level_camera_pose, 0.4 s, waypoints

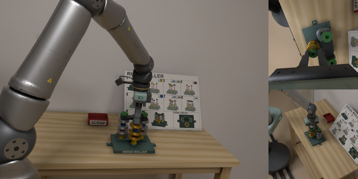R 50 345 871, 0 100 0, -1 0 100, 27. Base. Camera 1319, 3 25 97, 99 -12 0
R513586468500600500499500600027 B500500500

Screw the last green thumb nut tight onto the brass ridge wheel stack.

R513586468500600500577500563019
